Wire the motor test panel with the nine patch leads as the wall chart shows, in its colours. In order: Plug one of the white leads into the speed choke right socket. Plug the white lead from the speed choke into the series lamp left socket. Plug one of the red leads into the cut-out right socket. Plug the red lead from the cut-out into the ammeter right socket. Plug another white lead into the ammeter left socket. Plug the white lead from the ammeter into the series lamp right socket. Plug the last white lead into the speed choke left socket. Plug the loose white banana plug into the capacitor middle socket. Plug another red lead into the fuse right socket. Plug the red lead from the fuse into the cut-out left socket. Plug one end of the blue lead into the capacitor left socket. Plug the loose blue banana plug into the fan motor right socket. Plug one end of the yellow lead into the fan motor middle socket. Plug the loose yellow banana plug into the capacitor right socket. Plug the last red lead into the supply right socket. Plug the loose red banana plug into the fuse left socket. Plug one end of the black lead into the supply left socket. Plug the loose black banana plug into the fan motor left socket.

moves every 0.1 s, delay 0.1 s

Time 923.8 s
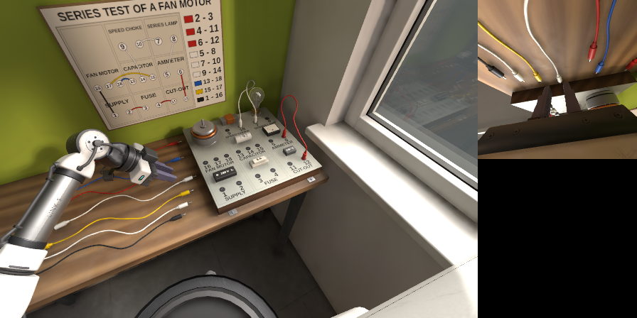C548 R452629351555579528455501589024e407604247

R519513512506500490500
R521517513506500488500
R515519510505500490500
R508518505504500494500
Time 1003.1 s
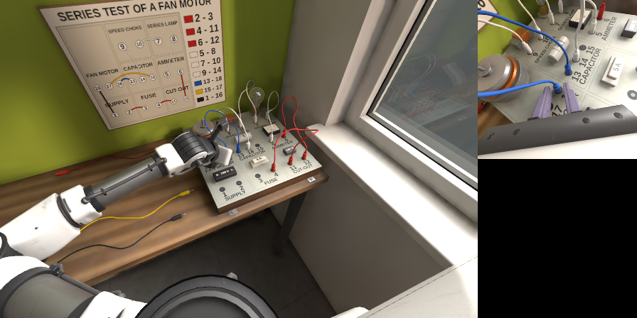C548 R491629373531571564590500456024e408587273

R495490490e496490489
R492479482e494483481
R488469474
R487468473496493501500
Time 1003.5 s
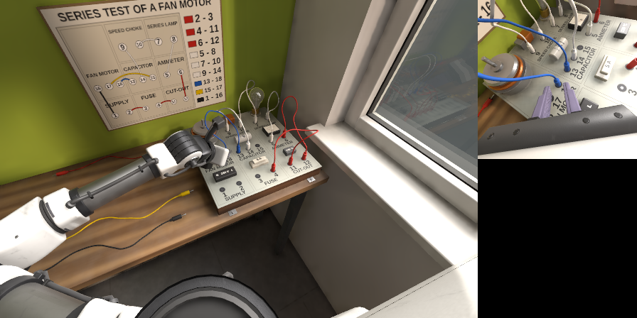C548 R489623368531571564590500456024e406584268

R488474478489481504500e502460504
R490480482484473504500e508452521
R490483484482470503500e512452526
R487484484481469501500
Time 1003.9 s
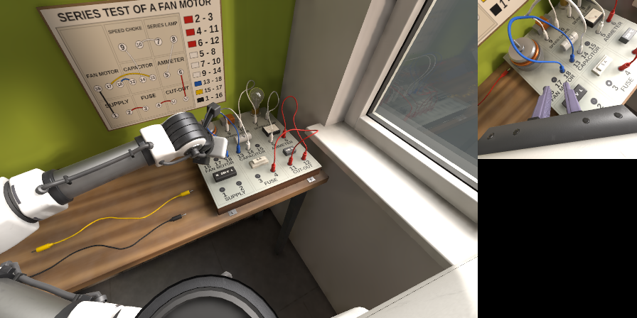C548 R483612358510582557599498484024e406568266

R486484483481469500500
R485486483482469498500
R483488484482468495500e509479508
R481491485483469493500e505486502
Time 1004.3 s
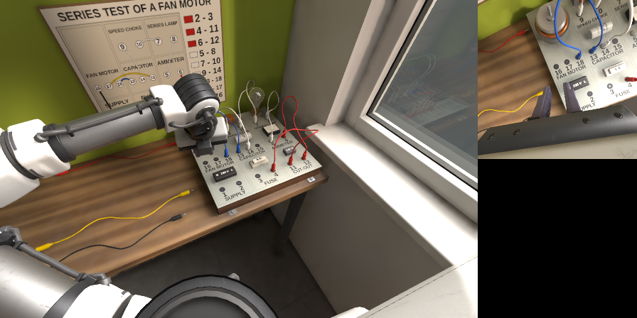C548 R477606351491594532595499530024e412554274

R479494485484469491500e501493496
R478498486485469489500e497500491
R477501487486470488500e494505487
R477504488488470487500e492511484
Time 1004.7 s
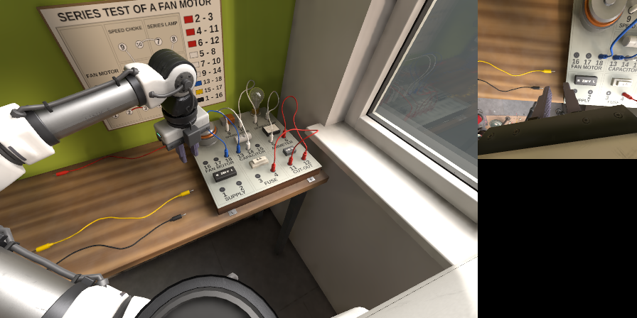C548 R468604345497600505572498570024e412550273

R477507489489470485500e490514479
R478511491491470484500
R479514492494470483500
R481517492496470483500
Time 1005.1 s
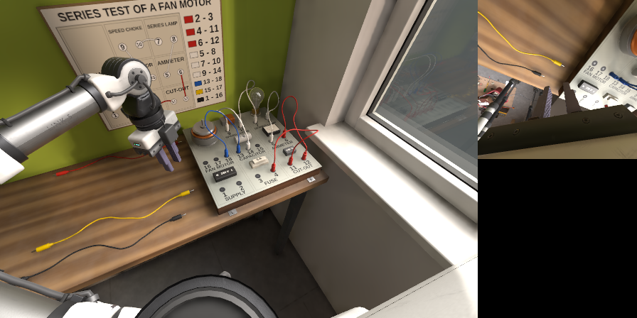C548 R458607341520598493534499594024e408556264

R484520493497469482500
R488523494499469482500e493531459
R491525496502470482500e496534455
R494524497503472484500e499535458
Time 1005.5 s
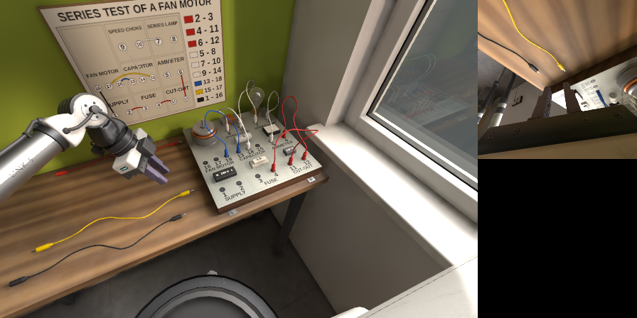C548 R452616338546588506488500599024e404569248

R497523498504476486500
R499522500504483491500
R500520500
R500515500
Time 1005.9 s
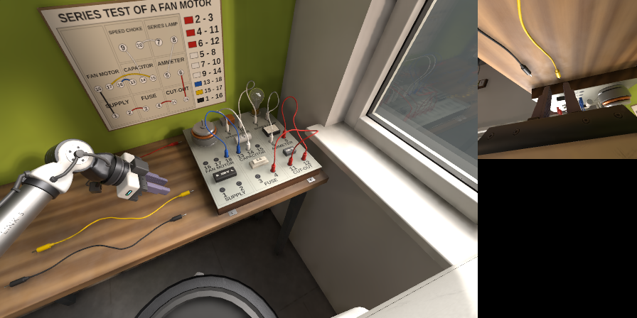C548 R451627338556578526458500591024e404584233

R500507500500500500500
hold
hold
hold
R506503504501500497500e500505503
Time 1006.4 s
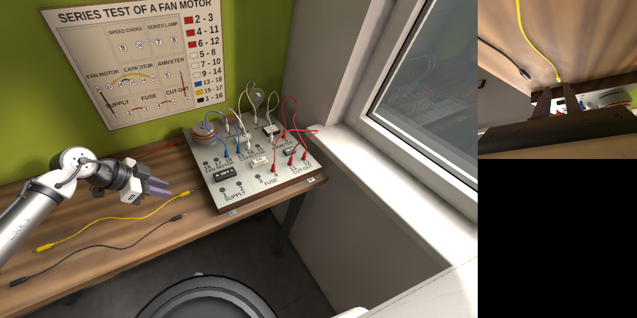C548 R451629338556578526458500591024e405586232

R514507508503500494500e501514504
R520513511505500490500e503527504
R522518512506500488500e505533503
R516519509505500490500e506531503
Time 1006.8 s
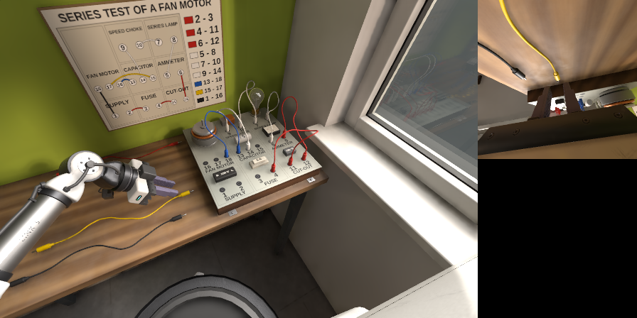C548 R456632340563572529458500591024e405592233

R509517505503500494500
R503515501
R500512500
R499507500
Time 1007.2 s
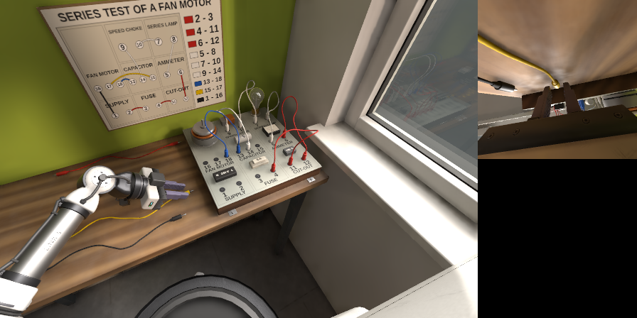C548 R461640343570564532458500591024e407602233

hold
hold
R500503500500500500476
hold
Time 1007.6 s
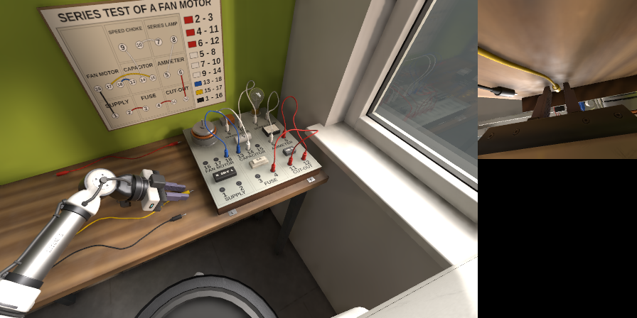C548 R460641343570563533458500591024e408603233

hold
hold
hold
hold
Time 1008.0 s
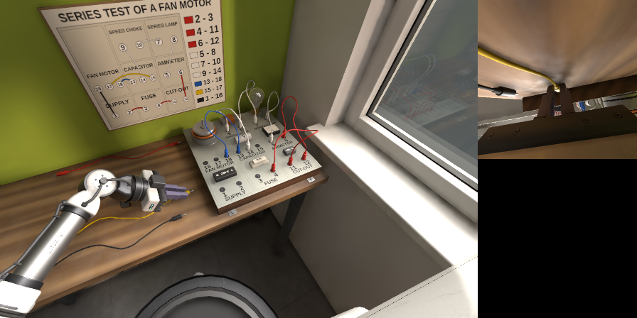C548 R460641343571563533458500591011e408604233

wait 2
R500492502500501502500
R500483503499504503500
R502479503497512507500
R502481503496521512500
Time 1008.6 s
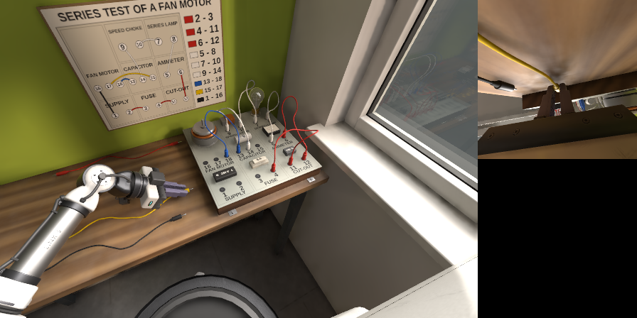C548 R461637343570565531460499592011e407601235

R504482505497528515500e493462553
R505482507498531517500e498460557
R505482508499532518500e503462555
R505482508501532519500
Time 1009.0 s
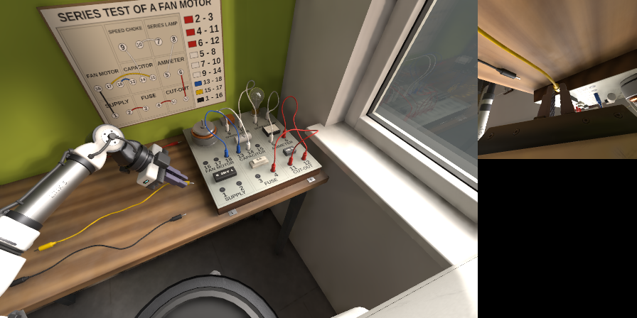C548 R462630345561579503497499600011e404586255

R506483509504532518500
R507483510506532517500e512469537
R507484510508532516500e513470531
R507484510510532515500
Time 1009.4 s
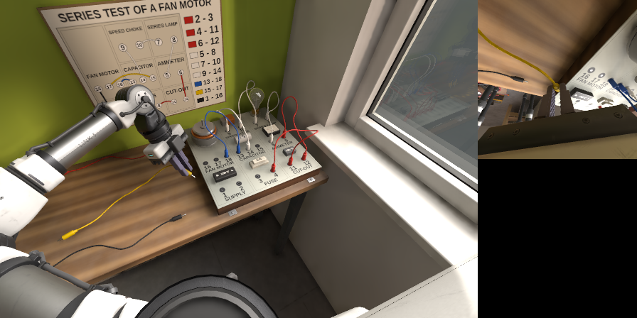C548 R465622349534593484544499590011e408572275

R507484510512532514500
R508485511513532512500
R508486512515531511500e505485505
R509487512516531509500e502489500
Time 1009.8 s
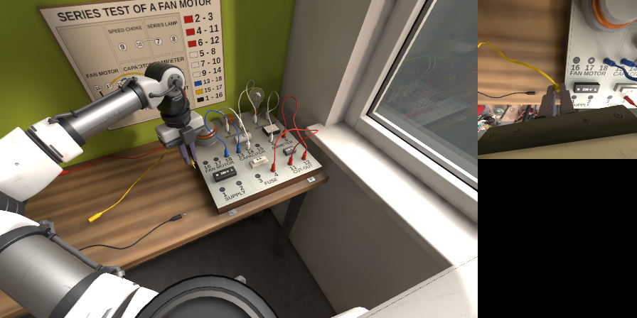C548 R468615353507599492581499558011e413563283

R510488513517532506500e499497496
R511491514517532504500e496505493
R511496515518532502500e493512489
R512500515518532501500
